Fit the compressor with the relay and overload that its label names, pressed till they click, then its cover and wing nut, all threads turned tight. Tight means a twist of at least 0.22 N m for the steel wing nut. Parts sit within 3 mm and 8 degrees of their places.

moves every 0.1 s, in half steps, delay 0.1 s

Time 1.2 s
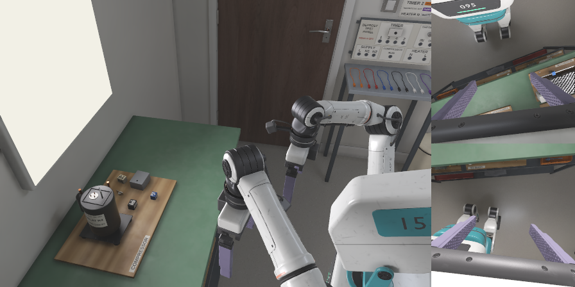C540 R557688426500600500541500591128e622647453 L514674365500600500459500409128e543636302

hold
R500496500 L500496500
R500488500e500488500 L500488500e500488500
R500476500e500474500 L500478500e500474500
R500466500e500464500 L500466500e500464498
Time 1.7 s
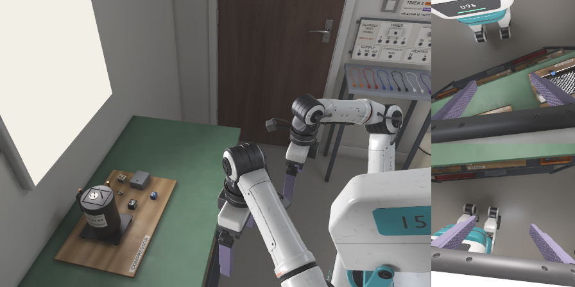C540 R557685426500600500541500591128e622645453 L514672365500600500459500409128e543633302

R500458500e500460500 L500456500e500460502
R500448500e499456498 L500448500e499460506
R500452500e499458498 L500454500e499460504
R500460498e500460500 L500460500e500460500
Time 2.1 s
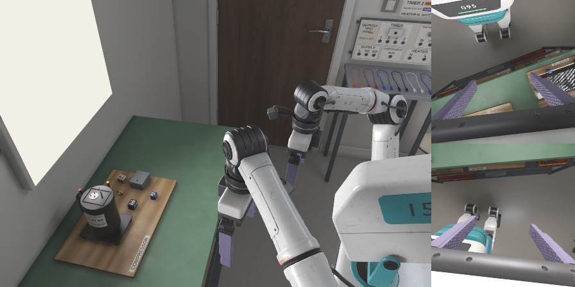C540 R557674426500600500541500591128e622635453 L514661365500600500459500409128e543624302

R500462500e500460500 L500462500e500460500
R500460500e500460500 L500460500e500460500
R500458500e500460500 L500458500e500460500
R500462500e500460500 L500460500e500460500
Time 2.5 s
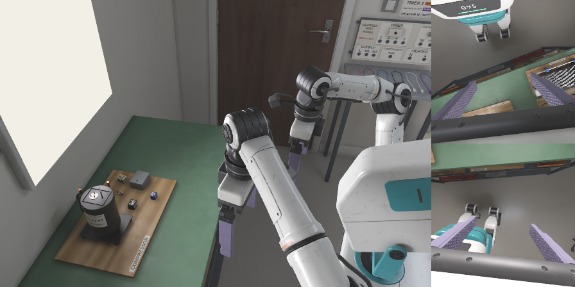C540 R557665425500600500541500591128e622626453 L514652365500600500459500409128e543615302

R500462500e500460500 L500462500e500460500
R500460500e500460500 L500460500e500460500
R500458500e500460500 L500460500e500460500
R500460500e500460500 L500462500e500460500
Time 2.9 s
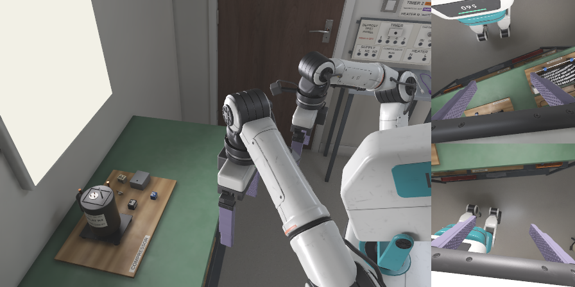C540 R558656425500600500541500591128e622618453 L514643365500600500459500409128e543606302

R500464500e500460500 L500464500e500460498
R500464500e500460502 L500462500e500460498
R500460500e500460500 L500458500e500460500
R500460500e500460500 L500460500e500460500
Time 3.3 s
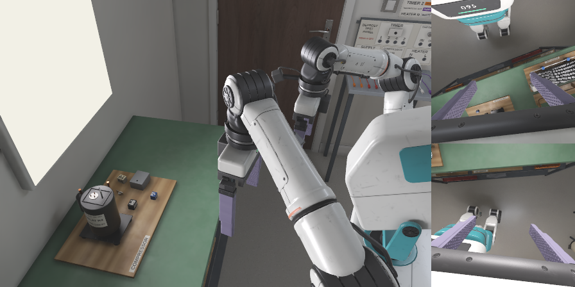C540 R557648425500600500541500591128e622609453 L514634365500600500459500409128e543597302

R500464500e501462502 L500466500e499460498
R500474500e503464505 L500474500e499460494
R500486500e501478504 L500484500e501474496
hold
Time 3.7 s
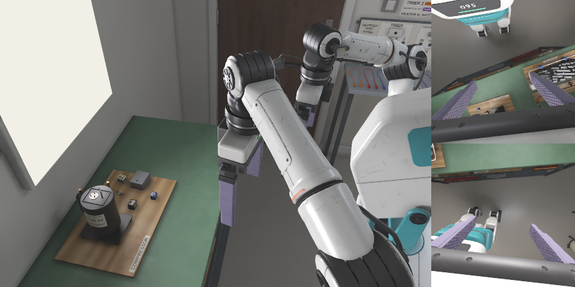C540 R558642425500600500541500591128e622602453 L514629365500600500459500409128e543590301

hold
hold
hold
L500500500
B500500495
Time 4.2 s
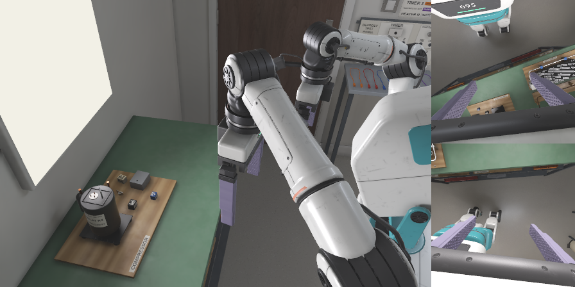C540 R558642425500600500541500591128e622602453 L514629365500600500459500409128e543590301

B500500486
B500500474
B500500463
R501500502 L501500502 B500500454
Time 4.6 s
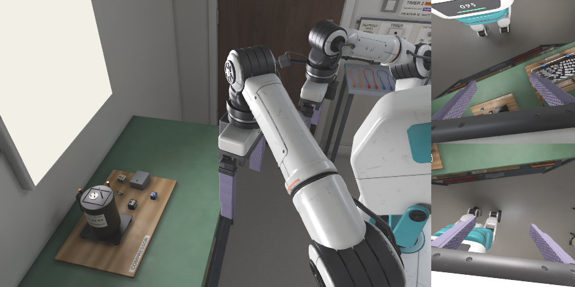C540 R563642429500600500548500588128e630602452 L515629371500600500452500412128e540590306

B500500446
R502500500 B500500438
B500500432
B500500427
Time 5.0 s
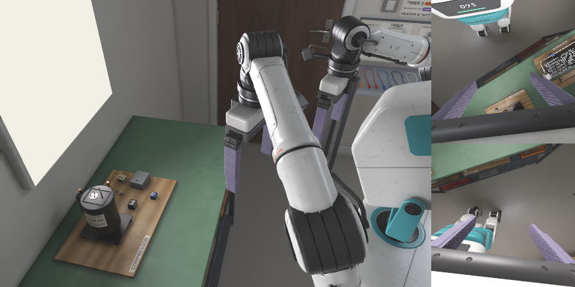C540 R580642435500600500563500577128e649602446 L522629388500600500437500422128e533590319

B500500424
B500500423
L502498500 B500500423
B500500425
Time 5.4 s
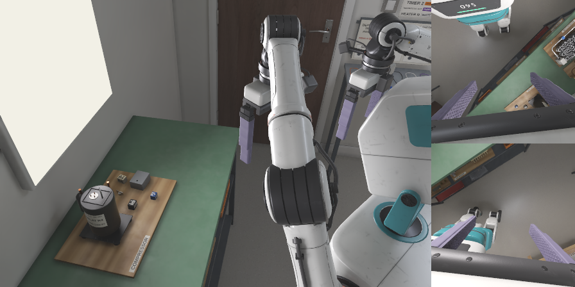C540 R602642439500600500580500560128e672602432 L534629406500600500420500439128e529590337

L500500500 B500500428
B500500433
B500500440
B500500448
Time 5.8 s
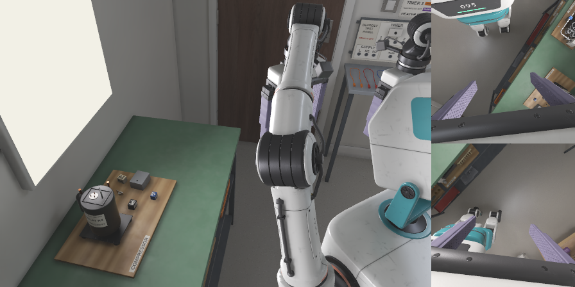C540 R621642437500600500590500543128e688602417 L549629419500600500410500457128e529590353

B500500457
B500500466
L498500500 B500500477
B500500488
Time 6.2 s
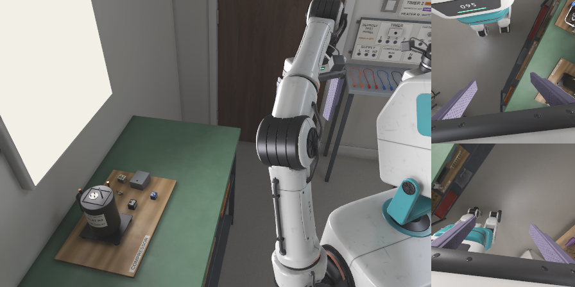C540 R631642435500600500595500533128e695602407 L557629425500600500406500467128e530590361

R498500501 B502500496
L498500500 B509500497
R498500501 B519500495
B529500491
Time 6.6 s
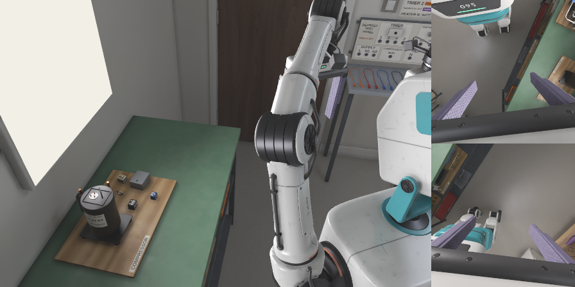C540 R631642438500600500595500531128e695602410 L557629429500600500405500469128e529590365

L499502506 B538500488
B546499485
B553499483
B558499481
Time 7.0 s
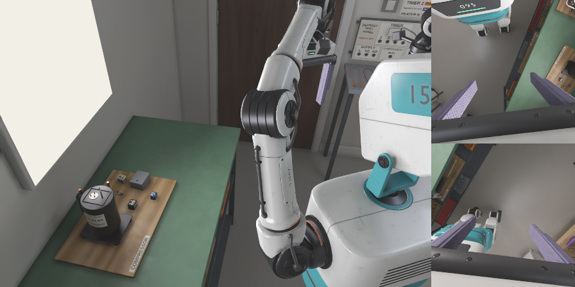C540 R629642455500600500596500527128e692602424 L554629450500600500404500473128e524590387

B562499480
B565499479
R502500500 B567499479
B567498479
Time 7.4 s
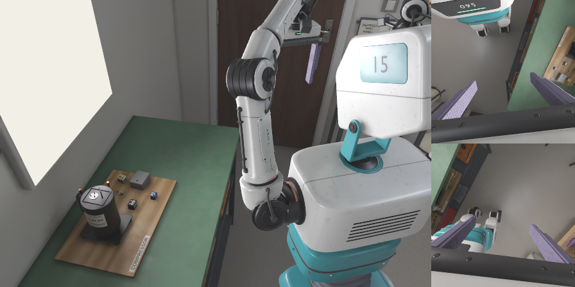C540 R627642481500600500598500521128e688602446 L553629480500600500402500479128e519590420

B565498479
B562499480
B557499481
B552499483
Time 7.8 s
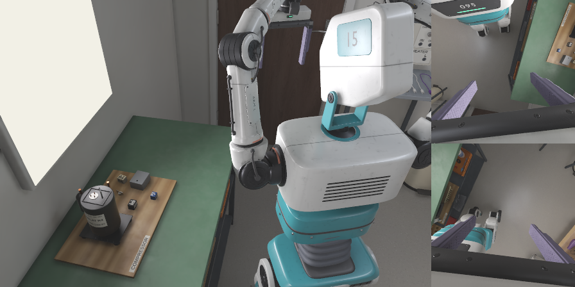C540 R628642506500600500599500515128e686602467 L553629510500600500401500485128e516590452

B545499485
R500500498 B537500488
B528500491
B518500494
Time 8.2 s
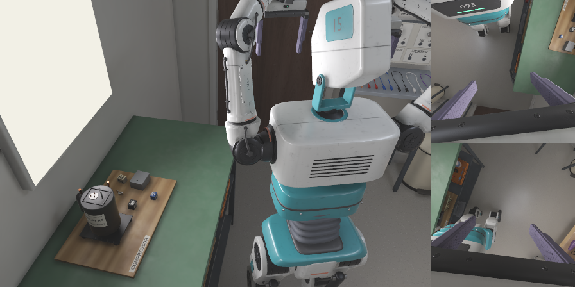C540 R629642522500600500599500511128e686602480 L554629529500600500401500489128e515590471

B508500497
hold
hold
hold
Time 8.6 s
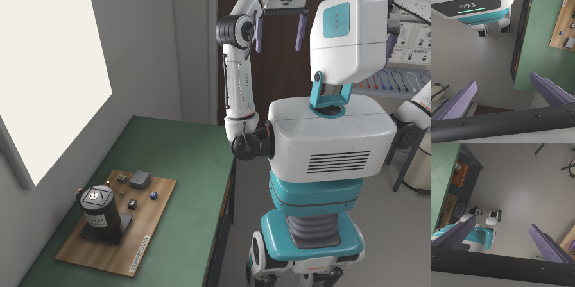C540 R629642523500600500599500510128e686602482 L555629530500600500401500489128e515590474

R500500502
hold
hold
hold
L485512503500488500500e481502502
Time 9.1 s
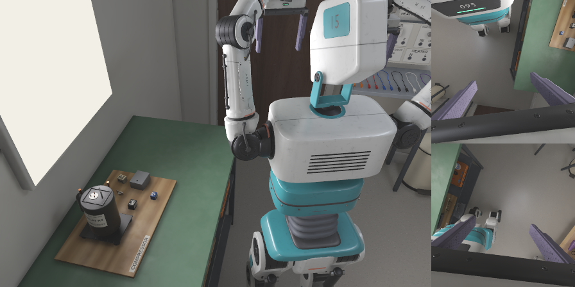C540 R629642523500600500599500510128e686602482 L555629530500600500401500489128e514590473

L466526506500476500494e458508502
L442544509500460500500e433514504
L425558513500444500488e414524506
L412566514500434500500e403536510
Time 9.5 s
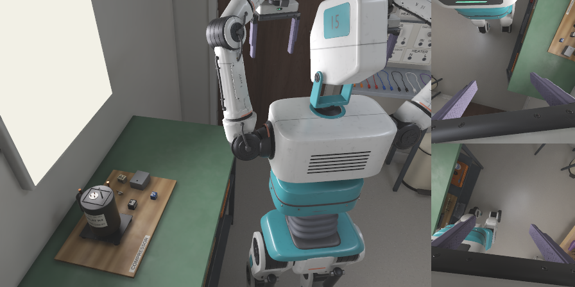C540 R629642523500600500599500510128e686602482 L545636532500600500406500466116e501593474

L406572514500430500495e398548513
L406574514500428500500e400558513
L404574514500428500495e411558503
L405574512500428500500e421558495
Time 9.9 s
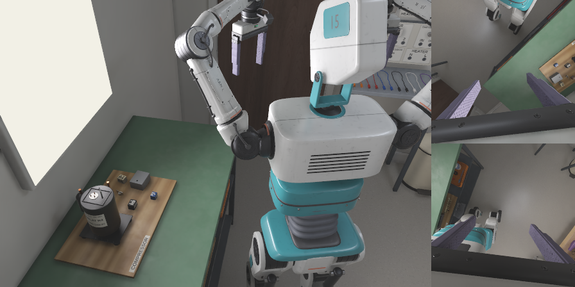C540 R629642523500600500599500510128e686602482 L525652535500600500436500423106e479605476

L405574508500428500494e429556487
L406574506500428500500e434558484
L406572504500428500495e441558482
L405574502500428502500e445562481
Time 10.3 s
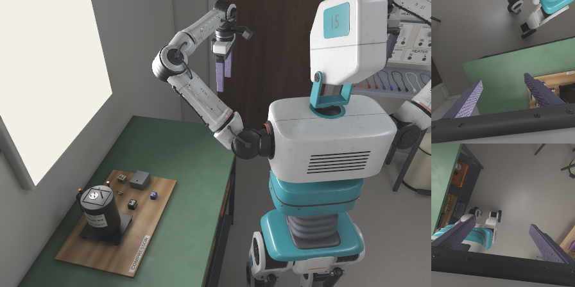C540 R629642523500600500599500510128e686602482 L504669537501600500486501401095e464618473

L405574500500428502495e450562478
L406574496500428500500e453566474
L407574494500428500495e458566471
L408572490500428500500e463570473
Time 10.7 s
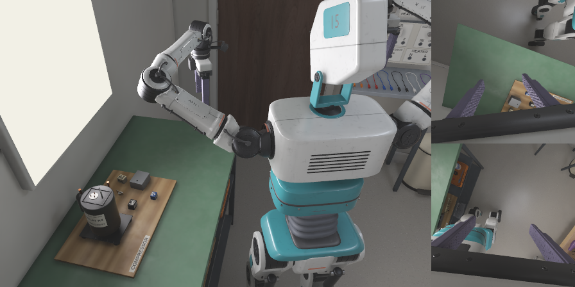C540 R629642523500600500599500510128e686602482 L483685536501600500541500409085e453633467

L408572488500428502494e469566468
L409574486500428502500e473566467
L410574482500428500495
L409574478500428500500
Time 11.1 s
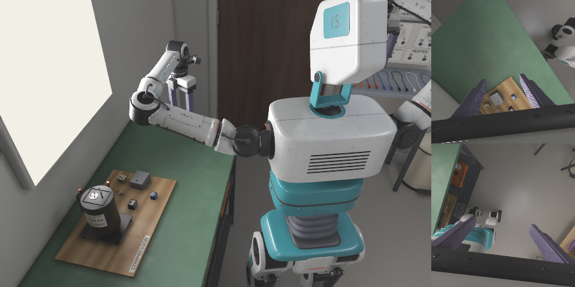C540 R629642523500600500599500510128e686602482 L463702533501600500583499444074e447647459

L409574476500428502495
L410574474500428502500e490548465
L410574472500430502495e493544469
L410574470500430502500
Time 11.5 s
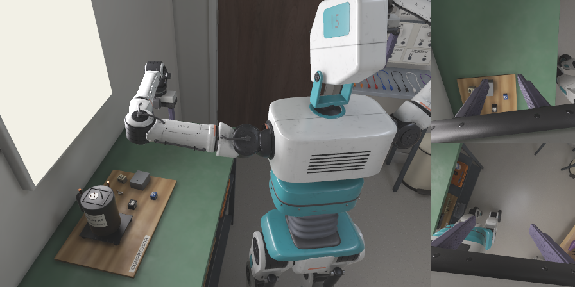C540 R629642523500600500599500510128e686602482 L443718527501600500600499496064e445657452

L411572468501428502494
L409574466501428502500
L410574464500428500495
L412574464500430500500
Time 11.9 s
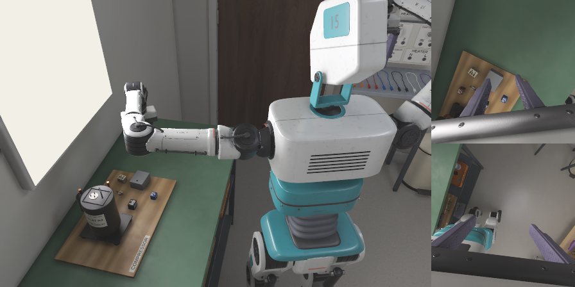C540 R629642523500600500599500510128e686602482 L423735520501600500587499550053e445661449

L414574465500432502496
L423570469501438502500
L436564474501450502500
L463550485500470502500
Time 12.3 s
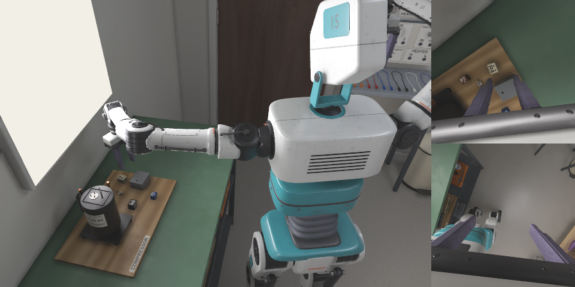C540 R629642523500600500599500510128e686602482 L405751512501600500552499585049e445662454

L485536494500488502500
L496518499
L500506500
L502502500500500500500
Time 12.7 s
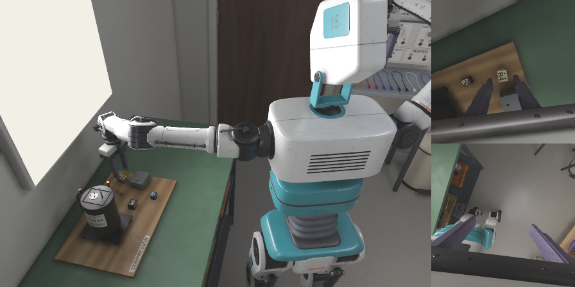C540 R629642523500600500599500510128e686602482 L401757511500600500544500590049e445663456

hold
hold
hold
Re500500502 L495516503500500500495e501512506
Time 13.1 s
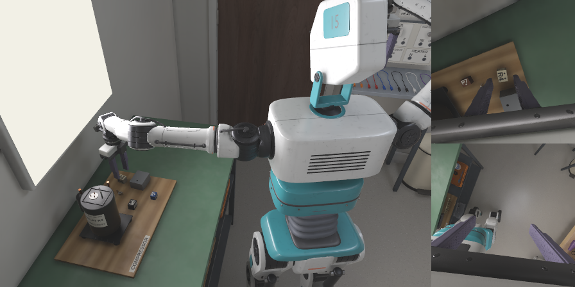C540 R629642523500600500599500510128e686602482 L401758511500600500544500590049e445663456

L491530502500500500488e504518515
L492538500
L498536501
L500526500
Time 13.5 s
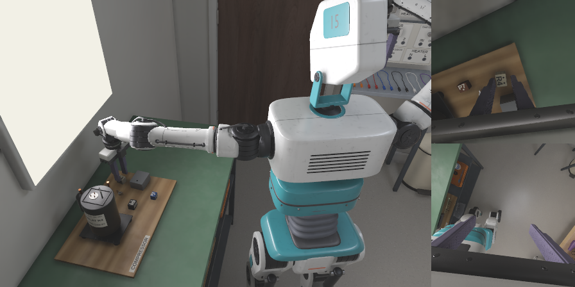C540 R629642523500600500599500510128e686602482 L400764511500600500544500590037e446666461

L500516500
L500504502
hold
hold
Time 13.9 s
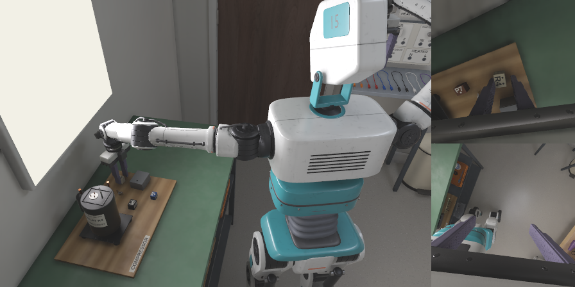C540 R629642523500600500599500510128e686602482 L400767511500600500544500590037e446667461

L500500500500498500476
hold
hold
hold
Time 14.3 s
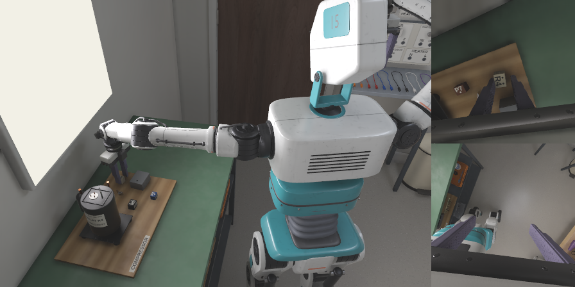C540 R629642523500600500599500510128e686602482 L400767511500600500543500590024e446667461

hold
hold
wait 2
L499482498
L499462496
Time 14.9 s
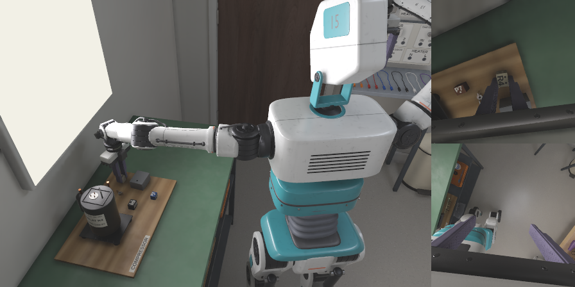C540 R629642523500600500599500510128e686602482 L400765511500600500543500590024e446666460

L498438481500498500500
L496420464500496500500
L496410448500492500500
L495408437500490500500
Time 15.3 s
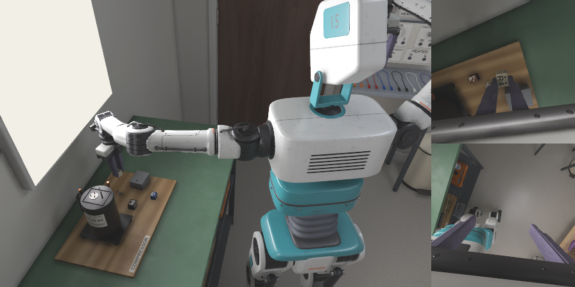C540 R629642523500600500599500510128e686602482 L400749504499600500540500592024e445664446

L494406433500490498500
L494406431499490498500
L494408431498490500500
L493410428498490500500e509518461
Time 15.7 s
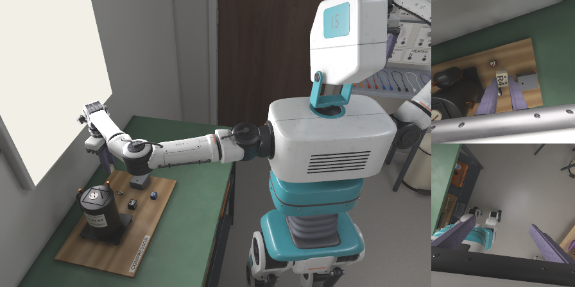C540 R629642523500600500599500510128e686602482 L398728489499600501533499594024e447666431

L493418420498490500500
L492430412499492498500
L491450399499492498500e514486450
L491468391498492500500e519470437
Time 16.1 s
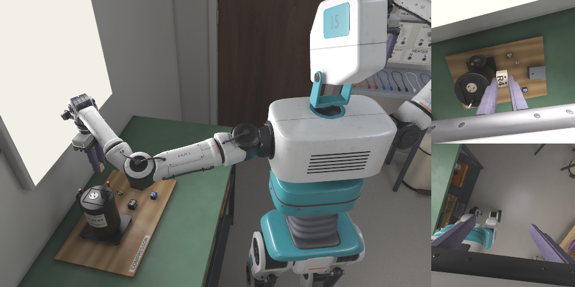C540 R629642523500600500599500510128e686602482 L396713470500600501526499596024e450668421

L490482397498494500500e526466436
Re502500500 L492494412e525462446
L494500439498498500500e522464462
L495500462e513474479
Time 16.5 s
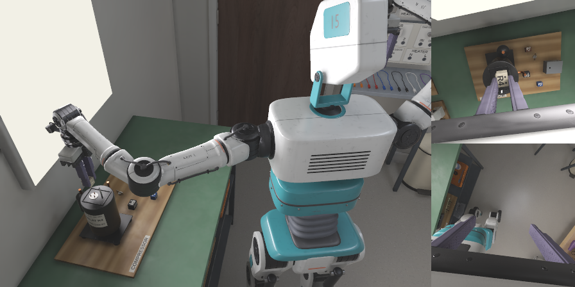C540 R629642523500600500599500510128e686602482 L395711450500600500523500597024e455660409

L496498483e506482491
L498500491e503488497
Le502490499
hold
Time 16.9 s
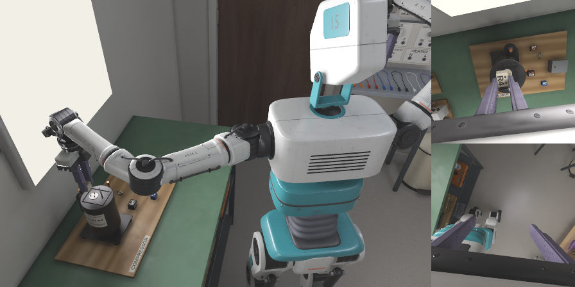C540 R629642523500600500599500510128e686602482 L394711448500600500523500597024e456657408

hold
hold
L510514500500498500500
L517530498
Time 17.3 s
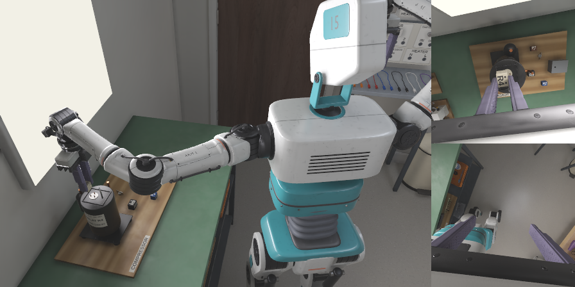C540 R629642523500600500599500510128e686602482 L395712448500600500522500597024e457657407

L511538497
L504536499502500500500
L502528500
L500518500
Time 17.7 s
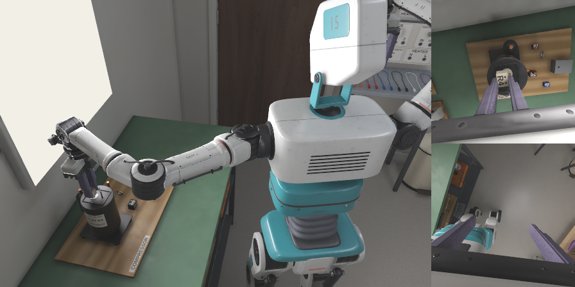C540 R629642523500600500599500510128e686602482 L397719448500600500522500598024e458658405

L500512500
L500510500
L500510500e500512498
L500508500e498510501
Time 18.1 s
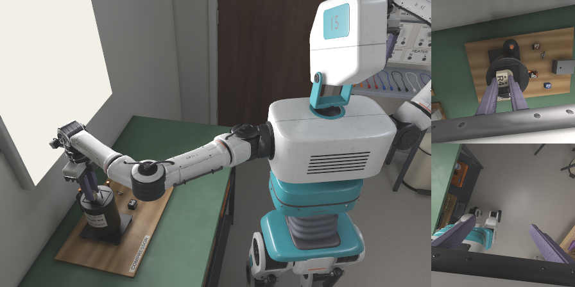C540 R629642523500600500599500510128e686602482 L397722447500600500522500598024e458660404

L500506500
hold
hold
hold
L500516500
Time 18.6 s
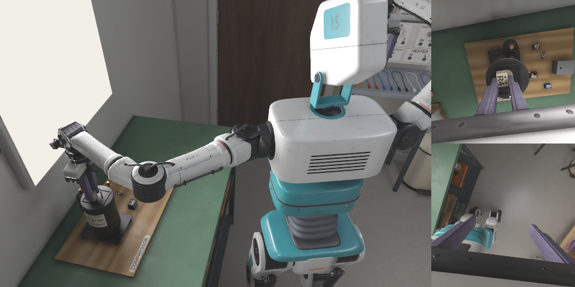C540 R629642523500600500599500510128e686602482 L397722448500600501522499598024e458660404

L500526500
L500536500
L500542500
L500546500
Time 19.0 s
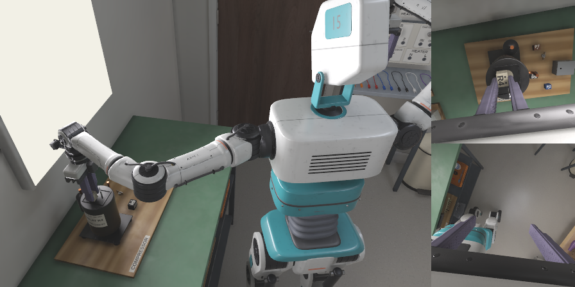C540 R630642523500600500599500510128e686602482 L397722448499600501522499598024e458660405

hold
L500536500
L500522500
L502510500
